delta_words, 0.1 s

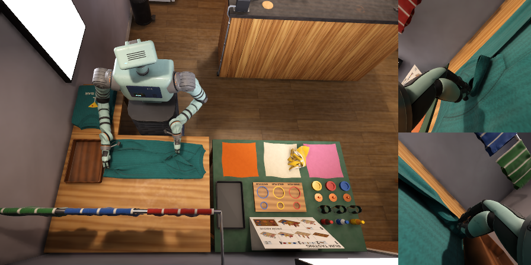R -549 1464 323, 0 82 -57, -1 -57 -82, 0, tips 15 37 102, 19 48 105, 3 45 104. L -87 1460 435, 4 97 -24, -15 24 96, 0, tips 12 -45 101, 18 -46 106, 4 -34 99. Base. Camera 1495, 4 93 37, 100 -4 0

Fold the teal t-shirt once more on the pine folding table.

R away 1t501523488i498479490m501492495 L up 1 away 1 tipaway 0t502496498i499512495m500495503 B500500500
